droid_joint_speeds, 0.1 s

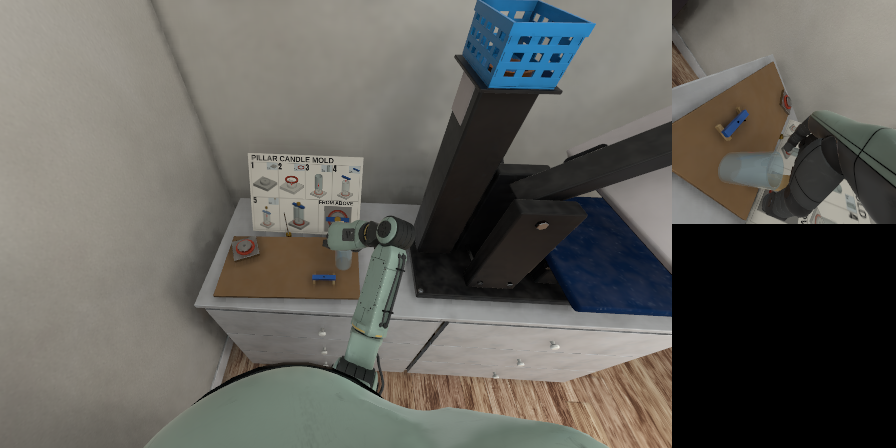R joints 47 17 109 45 -100 -99, 548 -285 141, 48 -29 -82, 52 86 0, 51, tips 20 9 149, 20 104 150, 8 53 90, -14 48 80. Torso joints 597. Base. Camera 100 -35 815, 59 -29 -75, -44 -90 0

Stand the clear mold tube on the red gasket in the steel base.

[-0.01, -0.06, -0.16, -0.02, 0.16, -0.15, 0.56, 0.000, 0.000, 0.000, 0.000, 0.000, 0.000, 0.000, 0.000, 0.000, 0.000, 0.000, 0.000, 0.000, 0.000, 0.000, 0.00]
